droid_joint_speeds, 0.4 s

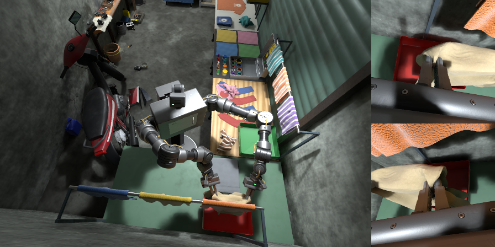R joints 125 -5 -120 102 -66 -24 35, 632 -10 1117, 81 0 -59, -18 -95 -26, 7. L joints 107 36 -105 84 -35 6 -69, 734 168 1118, 57 -53 -63, -61 -79 11, 7. Torso joints 734. Base. Camera 673 -253 2278, -43 22 -88, 42 91 2

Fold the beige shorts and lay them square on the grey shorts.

[-0.30, -0.11, -0.16, 0.00, 0.00, -0.31, 0.16, 0.96, -0.29, 0.03, -0.03, 0.05, 0.22, -0.18, -0.14, 0.93, 0.001, 0.000, 0.000, 0.000]
